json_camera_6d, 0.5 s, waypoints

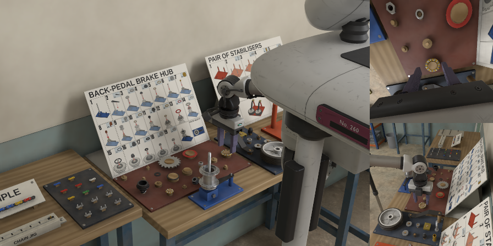R 146 80 1785, 0 89 46, -62 -36 69, 52. Camera 948, 1 -88 -47
{"arm": {"position": [0.146, 0.080, 1.785], "rotation": [-0.782, 0.284, -0.555, -0.624, -0.363, 0.692], "gripper": 0.052}}

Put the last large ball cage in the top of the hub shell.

{"arm": {"position": [0.146, 0.080, 1.789], "rotation": [-0.782, 0.288, -0.553, -0.623, -0.367, 0.691], "gripper": 0.052}}
